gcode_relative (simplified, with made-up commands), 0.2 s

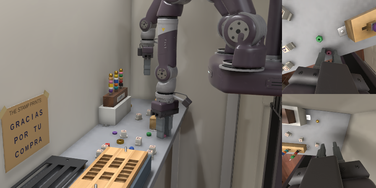R 430 -339 162, 0 0 -100, 21 -98 0, 26. L 295 81 13, 0 0 -100, -61 -79 0, 26. Base. Camera 183 1201 424, 17 -96 -23, -98 -18 2

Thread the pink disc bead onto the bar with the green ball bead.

T2 G91 G1 X0.0 Y0.0 Z0.0 A0.0 B0.0 C0.0 S9.4
